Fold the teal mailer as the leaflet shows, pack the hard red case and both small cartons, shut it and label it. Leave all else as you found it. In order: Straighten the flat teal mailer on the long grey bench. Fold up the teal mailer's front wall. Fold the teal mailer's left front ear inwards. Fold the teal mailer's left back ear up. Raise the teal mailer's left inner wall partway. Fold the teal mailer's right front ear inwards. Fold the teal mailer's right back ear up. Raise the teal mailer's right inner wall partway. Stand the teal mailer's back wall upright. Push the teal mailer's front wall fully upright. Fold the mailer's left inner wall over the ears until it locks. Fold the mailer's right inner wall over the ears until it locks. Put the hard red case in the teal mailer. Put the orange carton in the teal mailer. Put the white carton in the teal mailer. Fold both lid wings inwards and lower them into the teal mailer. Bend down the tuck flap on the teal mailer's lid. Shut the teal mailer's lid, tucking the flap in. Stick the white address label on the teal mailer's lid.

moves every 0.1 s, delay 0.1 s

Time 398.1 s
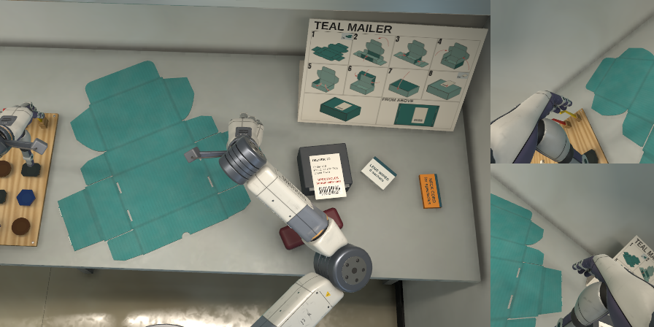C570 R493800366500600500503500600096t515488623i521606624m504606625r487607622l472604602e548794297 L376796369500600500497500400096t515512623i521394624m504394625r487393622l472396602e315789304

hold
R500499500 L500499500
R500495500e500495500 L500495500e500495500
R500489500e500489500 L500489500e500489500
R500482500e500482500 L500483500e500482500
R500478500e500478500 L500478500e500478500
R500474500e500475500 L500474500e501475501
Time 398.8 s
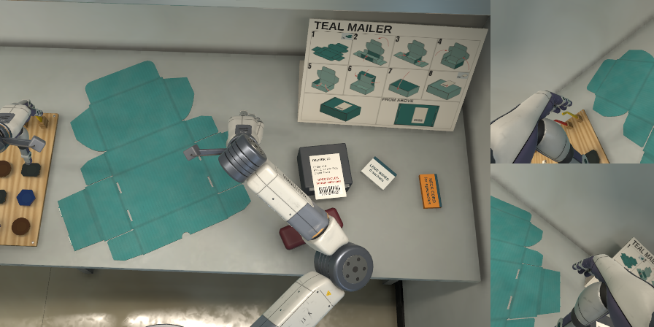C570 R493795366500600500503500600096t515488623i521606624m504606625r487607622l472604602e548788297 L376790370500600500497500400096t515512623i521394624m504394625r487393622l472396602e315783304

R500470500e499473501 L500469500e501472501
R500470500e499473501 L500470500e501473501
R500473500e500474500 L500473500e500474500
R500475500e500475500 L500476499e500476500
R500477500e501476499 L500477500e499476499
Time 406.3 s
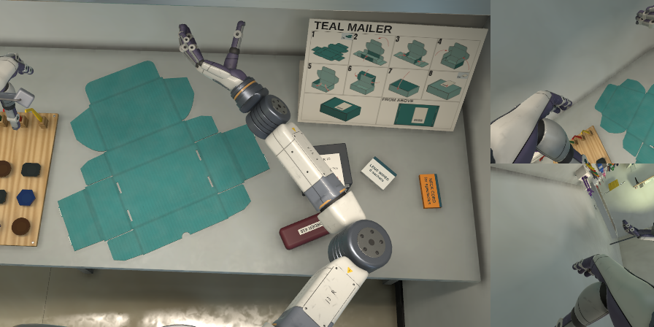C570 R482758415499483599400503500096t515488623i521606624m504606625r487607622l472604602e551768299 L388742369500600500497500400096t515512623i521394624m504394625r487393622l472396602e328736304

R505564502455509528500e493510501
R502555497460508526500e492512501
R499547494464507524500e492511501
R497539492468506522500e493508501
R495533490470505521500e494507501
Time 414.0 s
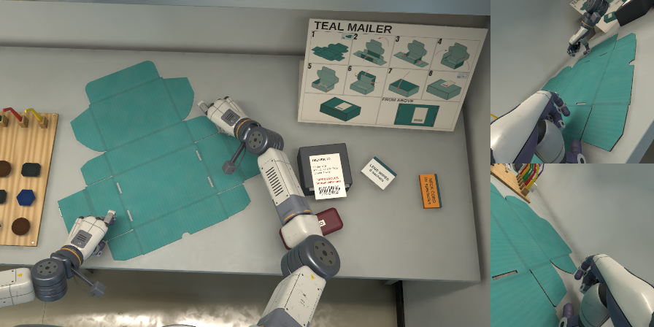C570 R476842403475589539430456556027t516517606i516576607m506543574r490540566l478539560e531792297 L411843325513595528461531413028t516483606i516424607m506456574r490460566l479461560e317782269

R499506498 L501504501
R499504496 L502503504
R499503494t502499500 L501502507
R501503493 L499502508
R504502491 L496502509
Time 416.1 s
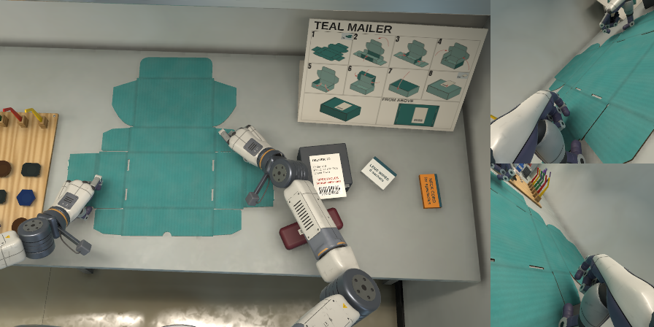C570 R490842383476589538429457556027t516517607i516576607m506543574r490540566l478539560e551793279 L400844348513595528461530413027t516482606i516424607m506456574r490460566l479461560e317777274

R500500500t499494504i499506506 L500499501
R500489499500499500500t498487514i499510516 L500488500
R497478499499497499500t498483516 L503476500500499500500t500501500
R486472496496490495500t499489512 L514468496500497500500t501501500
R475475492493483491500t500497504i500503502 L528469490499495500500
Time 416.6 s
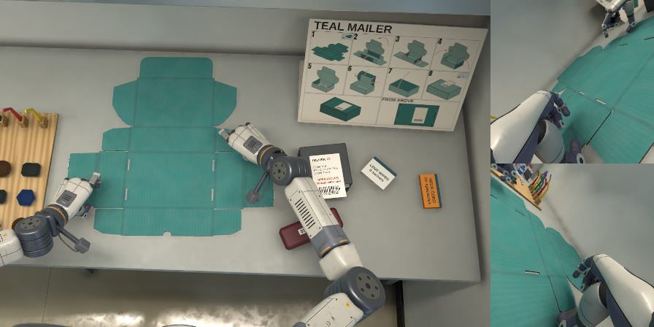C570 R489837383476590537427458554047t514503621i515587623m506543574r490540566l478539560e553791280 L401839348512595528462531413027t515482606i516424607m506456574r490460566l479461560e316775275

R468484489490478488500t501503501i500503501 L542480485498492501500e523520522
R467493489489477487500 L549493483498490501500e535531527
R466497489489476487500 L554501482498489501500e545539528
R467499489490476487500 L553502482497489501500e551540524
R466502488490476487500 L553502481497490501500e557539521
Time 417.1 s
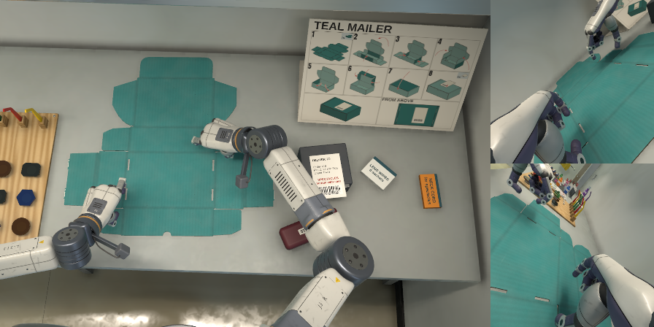C570 R473831376487598512404485524047t515504624i515590624m506543574r490540566l478539560e544782297 L425832339507596526477527407027t516482606i516424607m506456574r490460566l479461560e333789287

R467508488490477487500 L552501481498490501500e561536518
R476515492493483491500 L553502481498489501500e565533515
R487520496496491495500 L552502482497489500500e568528511
R497515498498497498500 L552506482497490501500e567524505
R500507498 L548511482498491501500e562520499
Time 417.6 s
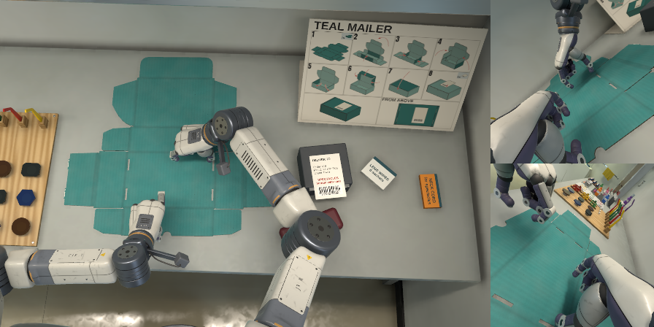C570 R463837372499600500400499501047t515504624i515590624m506543574r490540566l478539560e531779306 L448833331503597523492523403027t516482606i516424607m506456574r490460566l479461560e358802293

L534517487499493501500e542514495
L516521494
L504516499
L500508500
hold
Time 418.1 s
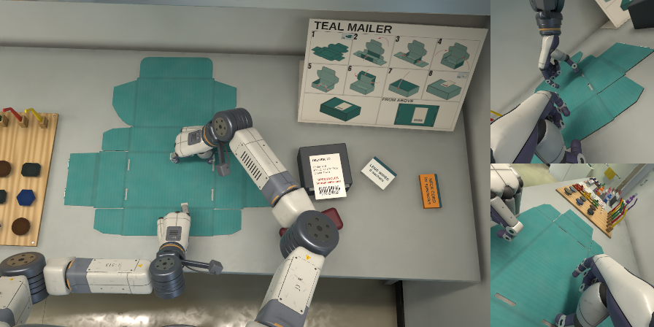C570 R463838372500600499400500501047t515504624i515590624m506543574r490540566l478539560e530780307 L460841327500598522500521402027t516482606i516424607m506456574r490460566l479461560e376809291

L500500500
R500500500
R499503501
R499509501501500500500
R500513501
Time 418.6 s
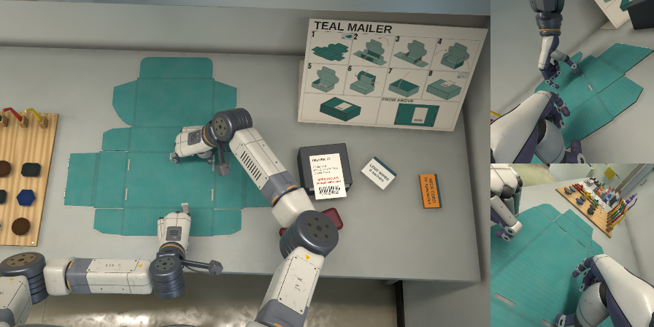C570 R463839372500600500400500501047t515504624i515590624m506543574r490540566l478539560e529780307 L460841327500598522499522402027t516482606i516424607m506456574r490460566l479461560e376809291

R500514500
R500511500
Rt498500500
hold
Rt498501500
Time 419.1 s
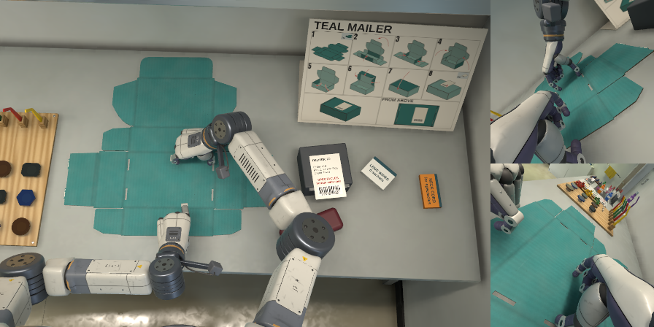C570 R463842372500600501400500501048t515503623i515589624m506543574r490540566l478539560e528782306 L459840327500598522499522402027t516482606i516424607m506456574r490460566l479461560e376809291

hold
R501508500 L500502501
R500513500t497502499 L499509503499500500500
R500518500 L499516505
R501522500i500499500 L499516507
R501524499t496503500 L500512508499500499500
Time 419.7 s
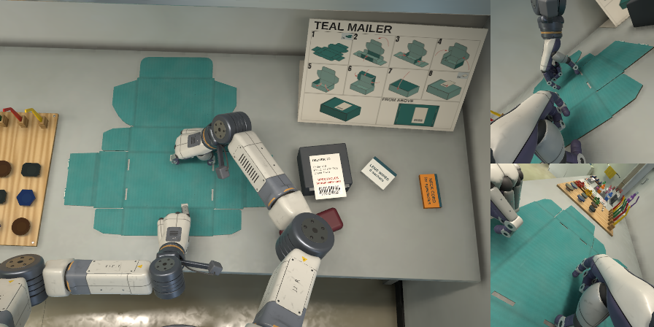C570 R463842372500600501400500501049t515502623i515589624m506543574r490540566l478539560e527782307 L459844327500598521499521402027t516482606i516424607m506456574r490460566l479461560e376809290

R501525500 L500507510
R502525499t496504500i500500501 L500504511
R502525498t496505500 L500504513
R503525496t496506499 L500504515
R502525494i500502501 L500504515
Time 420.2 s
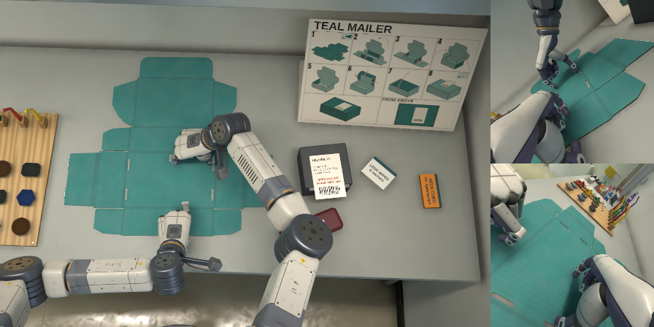C570 R463842372500600502400500501049t515502623i515588624m506543574r490540566l478539560e527782307 L459845330501598521500521402027t516482606i516424607m506456574r490460566l479461560e375809290

R502525493498499500500t497506500 L499504516t501500500
Ri503501501 L499505515t501498500
Rt501505500i504500501 L499505514
L498502513t502495498e500497505
Rt502506500i505500501 L498499513t502494498e500496506
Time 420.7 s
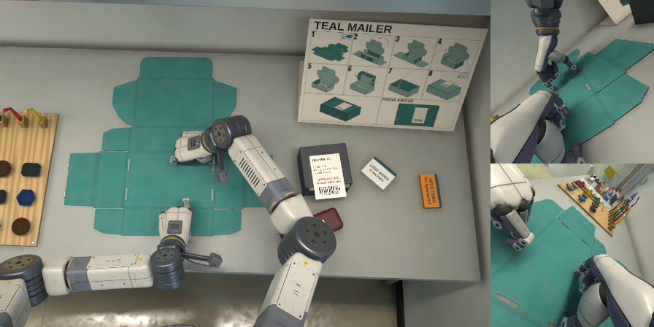C570 R463842371500600503400500502048t510503623i512590624m506543574r490540566l478539560e528782306 L460845331501598519499519402032t515487608i516424607m506456574r490460566l479461560e376809291

L499494514t502493497
Rt501506500i505499501 L500490514t501492497
Ri505498501 L500487515t500491496
L500486514501499500500t499490495
Ri505497501 L500486516
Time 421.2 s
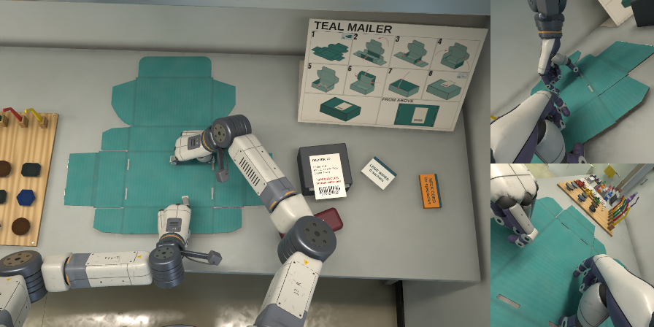C570 R463842371500600503400500502048t509504623i514591624m506543574r490540566l478539560e529782306 L459842332500598520499520402032t517487609i516424607m506456574r490460566l479461560e376807293

Ri505497501 L500488517t499490494
Ri505496501 L499493517t499490494
Lt499492494
hold
Ri503495501
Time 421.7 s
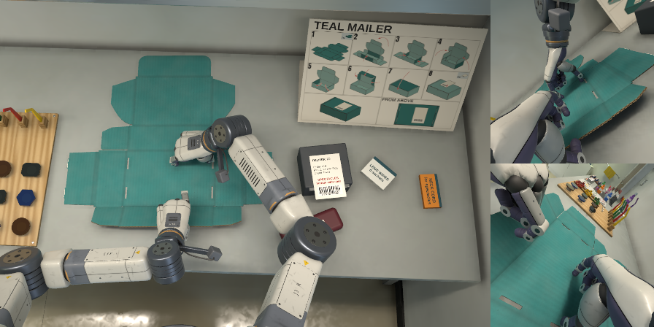C570 R463842371499600503400499501047t506505623i516591624m506543574r490540566l478539560e529783306 L460836333501598520499520402024t516480605i516424607m506456574r490460566l479461560e376806295

Rt507506501i502495501 Lt499497498
Lt499498498
R501524498t508506501i501494501 L499505512t499499499
R502522502 L499507507t499500499
R502519505i500494501 L499510502t500501499
Rt508507501 L499512496t500501500
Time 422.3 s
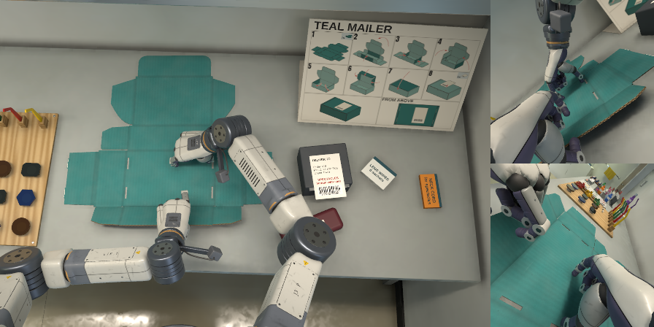C570 R463842371499600503400499501048t506504623i517590624m506543574r490540566l478539560e528783306 L460836333501598520499520402024t516479605i516424607m506456574r490460566l479461560e376806294

R502517503t506508501i499494501 L500513494e499503495
R502511504i499495500 L500518495t500502500e499503495
R501507505499499499500i499496500 L500522501t500503501e499503496
R501512505t501509500i498496500 L500516510e499501499
R500518502 L500504516e501496504
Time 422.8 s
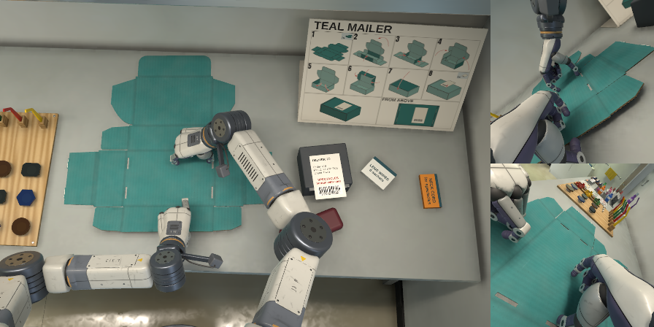C570 R463842373500600501400500499045t514505624i518588624m506543574r490540566l478539560e526782308 L460845331500598521500521402026t516481606i516424607m506456574r490460566l479461560e376809292

R501519501t498507500i497497500 L500492515499499500500
Ri497498500 L500485513498499500500
Ri496499500 L500480516498499500500
Ri496499500 L500477521
R502519501i496500500 L498477525502500500500
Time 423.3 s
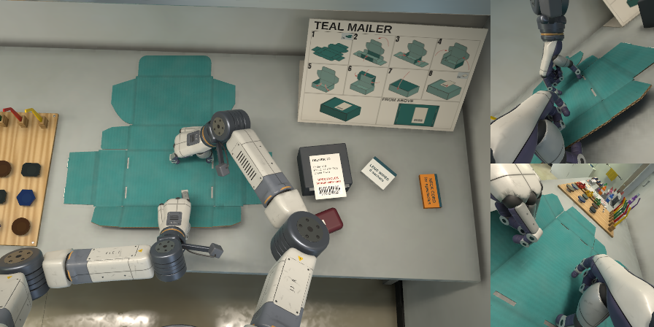C570 R462842373500600501400500499046t514504623i516587624m506543574r490540566l478539560e525781308 L459839337500598519501519402028t516483607i516424607m506456574r490460566l479461560e377805296

Ri497500500 L495481529506500500500e495489513
Ri497501500 L488487532509500500500e487489510
L481494533511499500500e480491506
L473501531510499500500e474493500
Ri501500501 L469507528508500500500e470494497
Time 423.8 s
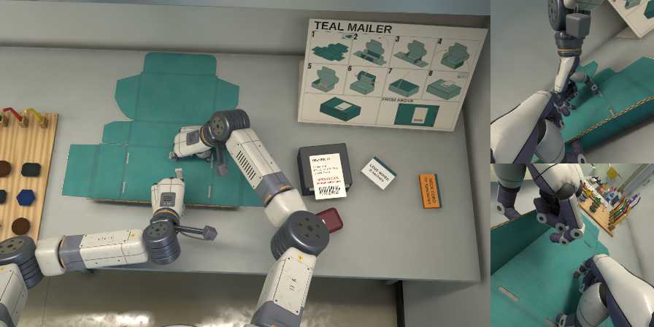C570 R462842374500600502400500499045t515506623i512589624m506543574r490540566l478539560e525781308 L454831349500595532501532405029t517484607i516424607m506456574r490460566l479461560e370801299

Rt498505501 L468511525505500500500e470494496
Rt498504501i502500501 L469514524502500500500t499498499
L476516521
Rt498503500i503500500 L484515517t498498499
L492513512
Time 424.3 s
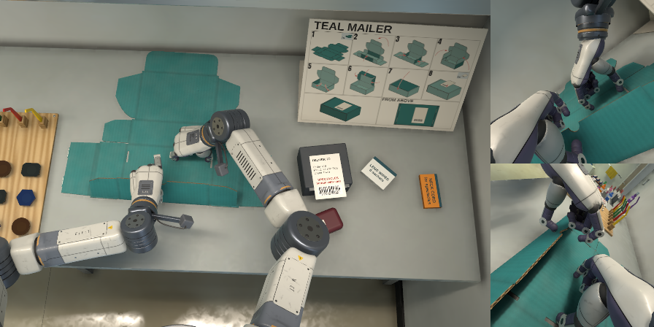C570 R462842374500600502400500500044t515506624i512589624m506543574r490540566l478539560e525781308 L442834358500593537501537407027t517482606i516424607m506456574r490460566l479461560e361799298

Rt498503500i504501500 Lt498500500
L498499499
Ri505500501 L497489491
L493479482t499501500
L488474476e484494497
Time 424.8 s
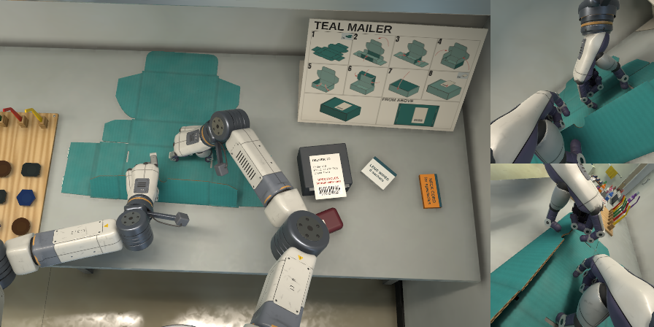C570 R462842374500600502400500500045t515506623i514589624m506543574r490540566l478539560e525781308 L440834358500593537501537407027t516482606i516424607m506456574r490460566l479461560e359799297

L480474475e477492495
L472479477498502501500e469489492
L465492483493509502500e454481486
Ri502500501 L461505487488518503500t501500500e443469482
Rt498504501 L458512490485523503500e438459479
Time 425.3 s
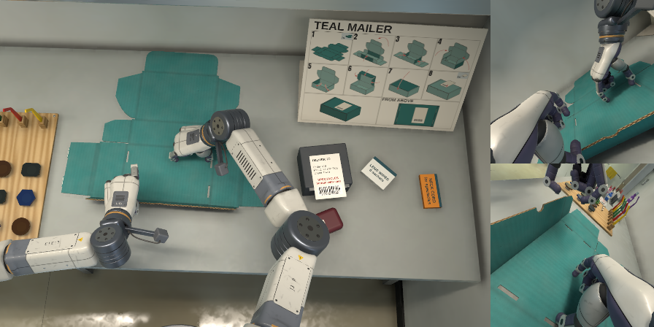C570 R462842374500600502400500500045t515506623i516590624m506543574r490540566l478539560e525781308 L429823346501594535497535406027t515482606i516424607m506456574r490460566l479461560e345794293

L459514490485524503500
Rt499504501i501500501 L466511492487520502500
L476508495490515501500
L487505499494508500500
hold
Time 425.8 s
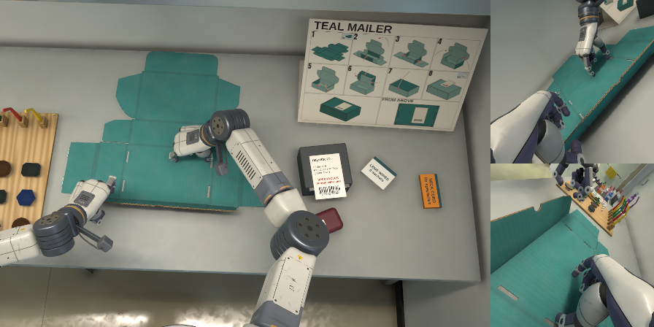C570 R462842374500600502400500500045t515506624i516589625m506543574r490540566l478539560e525781308 L412828340505599513463514408027t516482606i516424607m506456574r490460566l479461560e322776284

Ri501500500
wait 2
Ri500501500
Rt499503500
L501503504
L501504505
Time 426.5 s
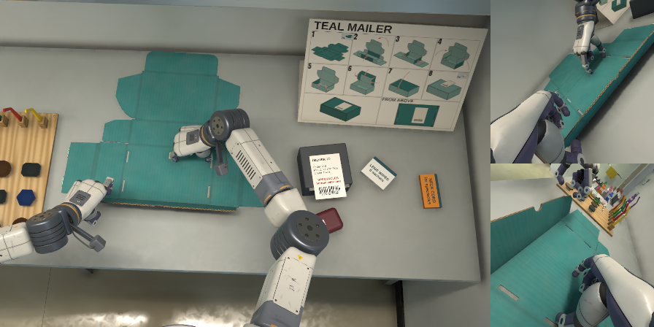C570 R462842374500600502400500500045t515506624i515589624m506543574r490540566l478539560e525781308 L411828339505599511461513409027t516482606i516424607m506456574r490460566l479461560e321775283

hold
hold
hold
L493518512499505501500
Rt499504500 L487534520499509501500
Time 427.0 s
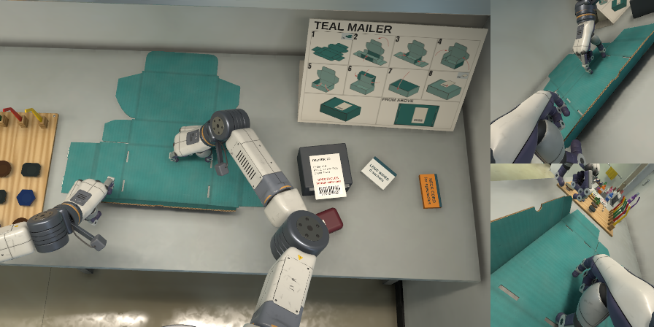C570 R462842374500600502400500499045t515506623i515589624m506543574r490540566l478539560e525781308 L411829340505599511461513409027t516482606i516424607m506456574r490460566l479461560e321775283

Ri501500500 L488542518
Ri500499500 L495536510500504500500
Rt499504501 L498520513500508500500
L496504522500514500500e499483513
L499492529500520500500
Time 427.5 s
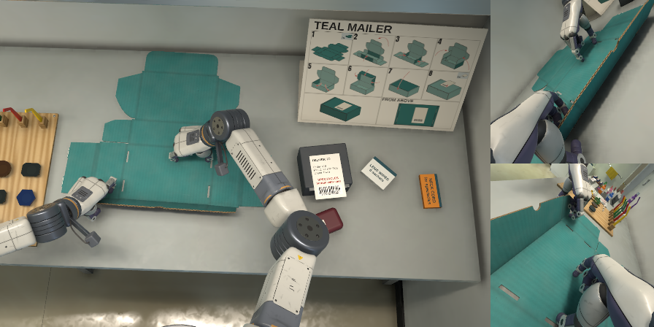C570 R462842374500600502400500499045t514506623i515589624m506543574r490540566l478539560e525781308 L407843348506599510445512417027t516482606i516424607m506456574r490460566l479461560e321775284

Rt500505501 L505490529499523500500
L514489526499525500500
Ri501500501 L519489525500526500500e517474533
L526491520500527499500e521487529
L531492516500527498500e524499525
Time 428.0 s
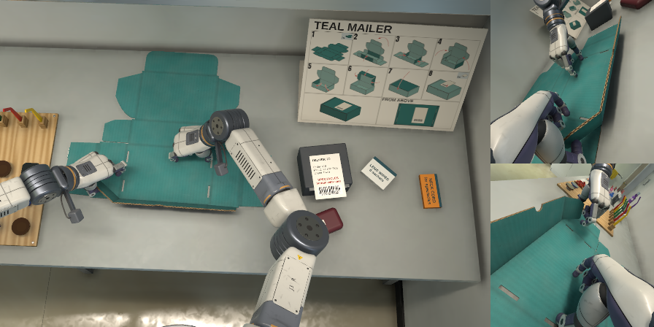C570 R462842374500600502400500499045t515506624i515589624m506543574r490540566l478539560e525781308 L412838358509599507419511442028t517483607i516424607m506456574r490460566l479461560e325764296

L535495507501527496500
L536497501502527494500t499500500
L534500493502526492500
L530502488501524490500
L524504485501521490500
